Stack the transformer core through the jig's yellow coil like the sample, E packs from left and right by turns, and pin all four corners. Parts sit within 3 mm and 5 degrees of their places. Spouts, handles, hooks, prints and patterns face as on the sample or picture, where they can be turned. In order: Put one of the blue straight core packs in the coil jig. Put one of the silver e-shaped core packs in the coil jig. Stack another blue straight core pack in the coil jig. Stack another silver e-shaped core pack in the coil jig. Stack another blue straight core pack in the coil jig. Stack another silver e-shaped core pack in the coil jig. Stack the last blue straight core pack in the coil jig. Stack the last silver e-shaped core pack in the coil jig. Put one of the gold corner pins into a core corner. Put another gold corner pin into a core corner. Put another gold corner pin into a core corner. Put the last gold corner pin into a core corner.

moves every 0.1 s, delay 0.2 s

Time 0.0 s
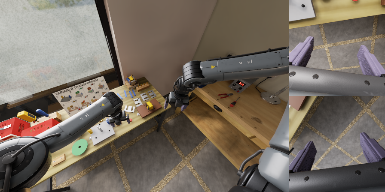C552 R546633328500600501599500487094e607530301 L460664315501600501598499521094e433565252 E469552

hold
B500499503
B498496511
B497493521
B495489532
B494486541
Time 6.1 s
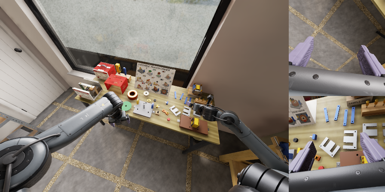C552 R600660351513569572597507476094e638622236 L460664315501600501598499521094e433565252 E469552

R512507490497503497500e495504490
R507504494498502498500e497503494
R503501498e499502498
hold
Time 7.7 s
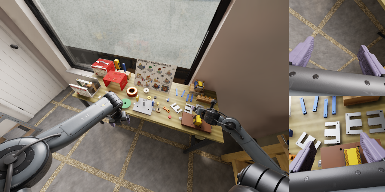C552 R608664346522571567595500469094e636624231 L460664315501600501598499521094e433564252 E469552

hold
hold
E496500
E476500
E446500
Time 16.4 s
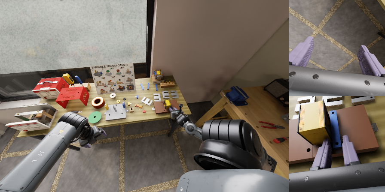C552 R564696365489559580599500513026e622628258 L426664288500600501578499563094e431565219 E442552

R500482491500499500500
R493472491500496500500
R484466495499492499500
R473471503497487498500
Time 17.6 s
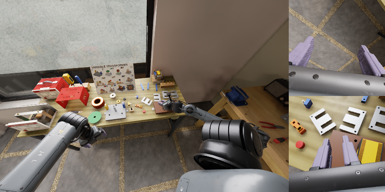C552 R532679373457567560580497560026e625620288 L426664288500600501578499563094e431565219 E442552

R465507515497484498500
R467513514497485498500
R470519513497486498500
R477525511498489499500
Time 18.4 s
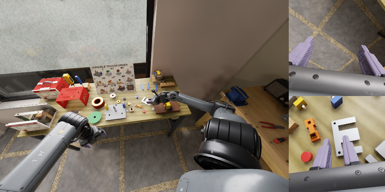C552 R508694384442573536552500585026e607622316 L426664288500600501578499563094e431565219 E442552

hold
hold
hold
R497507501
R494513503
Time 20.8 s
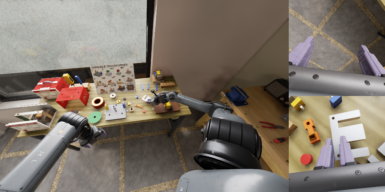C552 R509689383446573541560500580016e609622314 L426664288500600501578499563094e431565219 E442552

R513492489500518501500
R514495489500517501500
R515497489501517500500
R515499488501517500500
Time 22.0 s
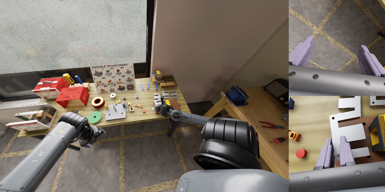C552 R530690367488573567599500517016e617627296 L427664288500600501578499563094e431565219 E442552

R502507501
hold
R500499501
hold
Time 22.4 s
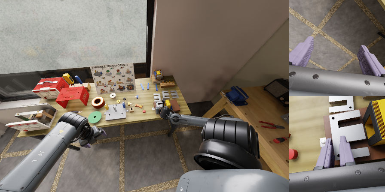C552 R532695367490574567599500514016e616627297 L426664288500600501578499563094e431565219 E442552

hold
hold
R500498501
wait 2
R500498501501500499500
hold
R500499501
R502500500
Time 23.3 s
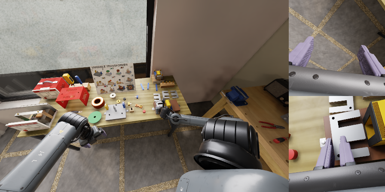C552 R532695367490573567599500514016e616626298 L426664288500600501578499563094e431565219 E442552

R505501501
R509501502
R512500502
R514499502
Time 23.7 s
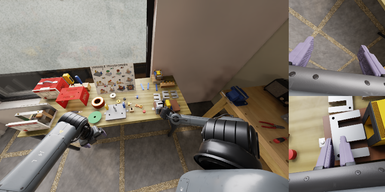C552 R533695368490573567599500514016e617626297 L426664288500600501578499563094e431565219 E442552

R514498503501501500500
R512498502e506498491
R511500501e506498491
R508501502500500500510e504497496
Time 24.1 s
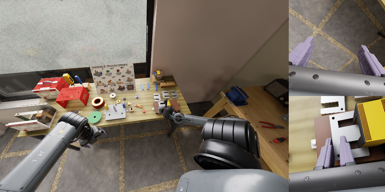C552 R539695368491573567599500513016e621624293 L426664288500600501578499563094e431565219 E442552

R504500502500500500504
hold
hold
hold
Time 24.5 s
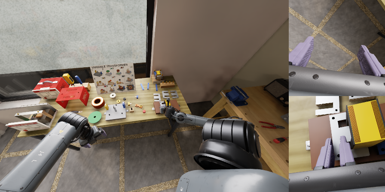C552 R542696369490573567599501514016e622623292 L426664288500600501578499563094e431565219 E442552

hold
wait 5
R500501499
hold
R500500500
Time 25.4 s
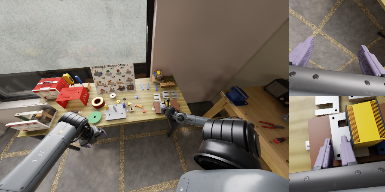C552 R542696369491573567599500514020e622623292 L426664288500600501578499563094e431565219 E442552

hold
R500499500
R500493500
R500486500
R496485503
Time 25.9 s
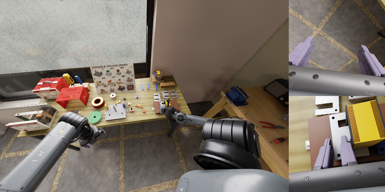C552 R542694369490573567599500514020e622623292 L426664288500600501578499563094e431565219 E442552

R490488506
R482495509
R477501512
R482509509500499500500
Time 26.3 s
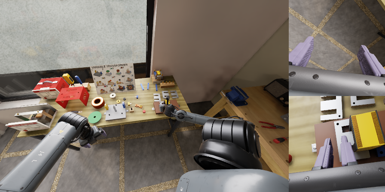C552 R537690371490573567599500514020e620624294 L427664288500600501578499563094e431565219 E442552

R490514505
R499514501
R504510501
R508505501
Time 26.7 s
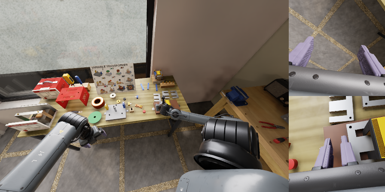C552 R532694374490573567599500514020e616627298 L426664288500600501578499563094e431565219 E442552

R510502501
R511501501e505499493
R510500501
R507500501
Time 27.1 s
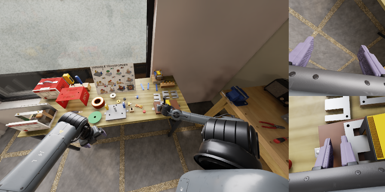C552 R536696374490573567599501515020e617626296 L426664288500600501578499563094e431565219 E442552

R505500501
hold
hold
hold
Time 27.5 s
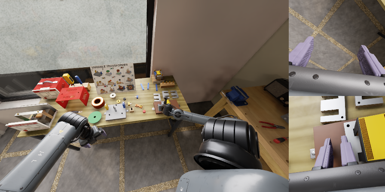C552 R538696375490573567599501515020e618626295 L426664288500600501578499563094e431565219 E442552

R495491502
R489482508501501500500
R489482526503502500500
R493486542504503500500
R498491550505504500500e480509517
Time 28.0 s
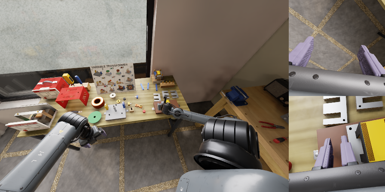C552 R535691378490572568599500513020e615627298 L427664288500600501578499563094e431565219 E442552

R500495552506504500510e479507519
R501499551506504501500
R502500550505504501500
R502502548505504500500
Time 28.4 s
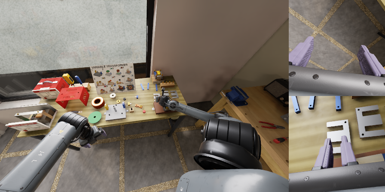C552 R534688397494567574600500508020e608630304 L426664288500600501578499563094e431565219 E442552

R502505546505503500500
R502511541504503500500
R501517533504503500500
R500518519
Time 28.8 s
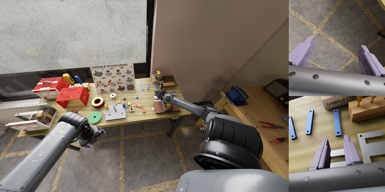C552 R535690421499561579600500502030e595631317 L426664288500600501578499563094e431565219 E442552

R500516506e488507500
R501510500
hold
hold
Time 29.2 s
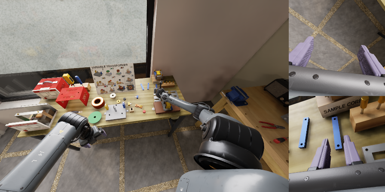C552 R535697428500559581600500500030e589633318 L426664288500600501578499563094e431565219 E442552

R500507504
R500514506
R499514504
R499510502
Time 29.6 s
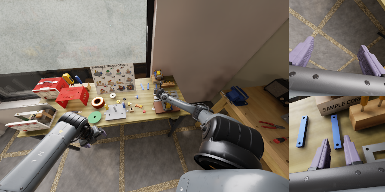C552 R535699430500559581600500500030e586633319 L427664288500600501578499563094e431565219 E442552

R500506501
R500502500
hold
R500500500500500500470
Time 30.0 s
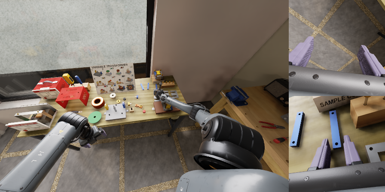C552 R535703431500559581600500500030e584634319 L426664288500600501578499563094e431565219 E442552

R500500500
hold
hold
hold
hold
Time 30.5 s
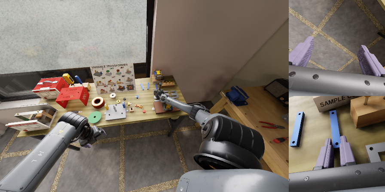C552 R535703430500559581600500500016e584634319 L426664288500600501578499563094e431565219 E442552

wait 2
R500491500
R500481498
R501471492
R502466482500499500500
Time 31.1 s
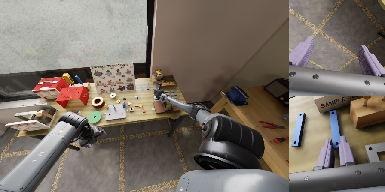C552 R535700430500559581600500500016e585634319 L426664288500600501578499563094e431565219 E442552

R502470467500498500500e535491485
R502477457501497500500e535492480
R502486450501497500500
R503491449500497500500
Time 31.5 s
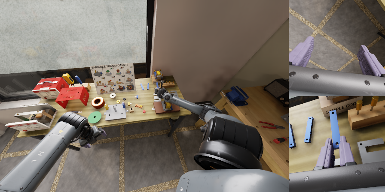C552 R536686416498559581600500503016e602629313 L426664288500600501578499563094e431565219 E442552

R503494450500497500500
R503497449501497500500e524485488
R503499448501497500500
R504500449500497500500
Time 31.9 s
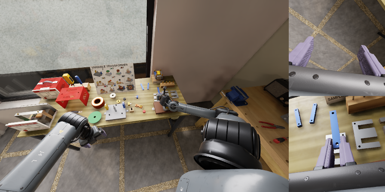C552 R537683394494559581600500508016e614623307 L427664288500600501578499563094e431565219 E442552

R505500452500497500500
R507502455500498500500
R511506459500498500500
R515509466501498500500
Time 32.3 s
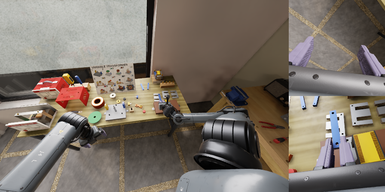C552 R539683372490559580599500512016e620616306 L426664288500600501578499563094e431565219 E442552

R514512481
R509512494
R503507501
hold
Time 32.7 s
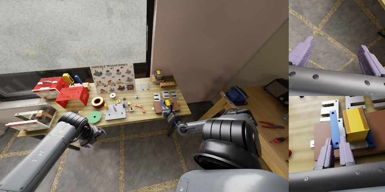C552 R545688362489558580599500514016e623616302 L427664288500600501578499563094e431565219 E442552

hold
hold
R503505501
R506510502
R505511502
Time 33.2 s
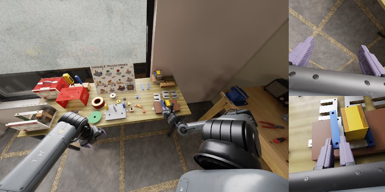C552 R545689362489558580599500514016e623616302 L426664288500600501578499563094e431565219 E442552

R503509501500500500510
hold
R500501500
hold
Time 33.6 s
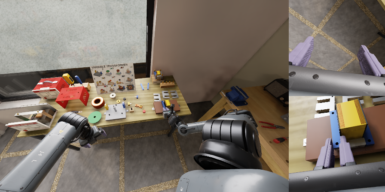C552 R547693363489558580599500514016e623617301 L426664288500600501578499563094e431565219 E442552

hold
hold
R501492496
R503483492
R508473495499501500500
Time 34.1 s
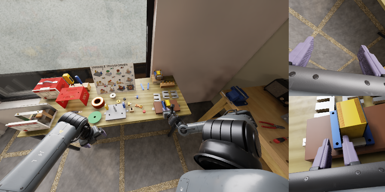C552 R547693363489558580599500514026e623616301 L426664288500600501578499563094e431565219 E442552

R513468502
R516474512499501500500e514462511
R516485517e516473494
R517489519499501500500e519496462
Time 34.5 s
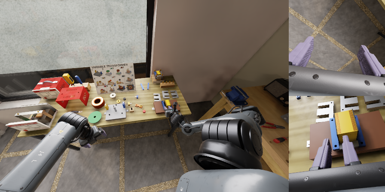C552 R551681362489559580599500513026e628603305 L426664288500600501578499563094e431565219 E442552

R521492524498501500500e517509447
R528494531497501499500e510511454
R531495538497501499500e502516466
R530498539498501500500e494524475
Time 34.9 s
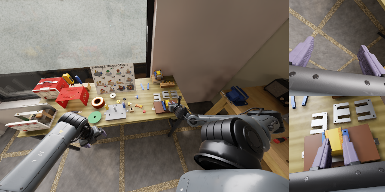C552 R560677372491562578599500511026e635604287 L426664288500600501578499563094e431565219 E442552

R529502538497501500500e487531483
R528504537497501500500e482534492
R527506536498501500500e481531500
R526511533498501499500e486518512
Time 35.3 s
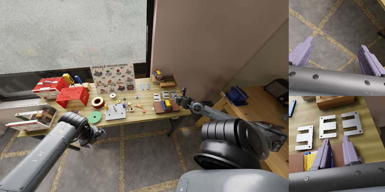C552 R572676388493564576600500510026e632613280 L426664288500600501578499563094e431565219 E442552

R523516530497501499500e491506520
R520521528
R515527521499500500500
R510531512
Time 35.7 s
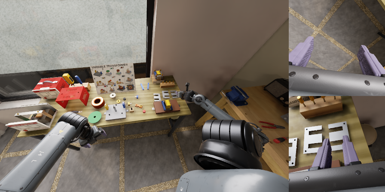C552 R585682404494567574600500508026e624622286 L426664288500600501578499563094e431565219 E442552

R506528506
R502521502
R500512501500501500500
hold
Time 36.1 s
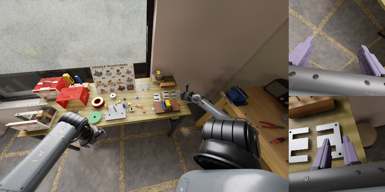C552 R589695410494568573600500508026e621625291 L426664288500600501578499563094e431565219 E442552

hold
R500501500
R499507503
R499513505
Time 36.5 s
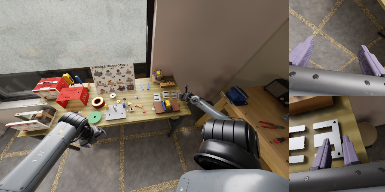C552 R589697410495568573600500507026e620625291 L426664288500600501578499563094e431565219 E442552

R499513505
R500510502
R500506500
hold
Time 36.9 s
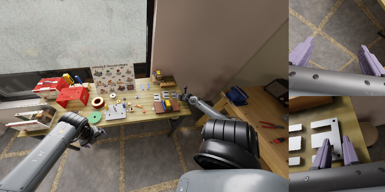C552 R588702412494568573600500507026e618627294 L426664288500600501578499563094e431565219 E442552

hold
R500500500500500500474
hold
hold
hold
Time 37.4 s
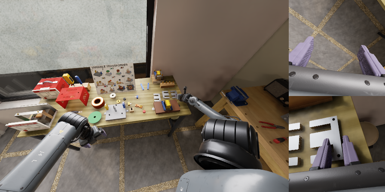C552 R588703412494568573600500507026e618627294 L426664288500600501578499563094e431565219 E442552

hold
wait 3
R500489499e503498497
R500477496e509494492
R496470485501499500500e515491482
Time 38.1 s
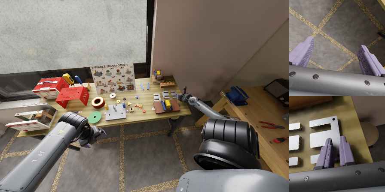C552 R588702411495568573600500507016e618627293 L426664288500600501578499563094e431565219 E442552

R493470470501498500500e518490471
R491477458501498501500e517491463
R490486454501497501500e512494459
R489492454e502504454
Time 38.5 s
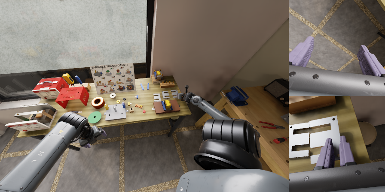C552 R587691404494568573600500509016e624623286 L426664288500600501578499563094e431565219 E442552

R488495456501498500500e496508454
R486500460501498500500e490512456
R486505467500498501500e487512464
R488509481
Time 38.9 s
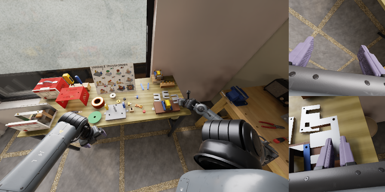C552 R581687381491568573599499513016e625625262 L426664288500600501578499563094e431565219 E442552

R493511493501499500500
R497507500
hold
hold
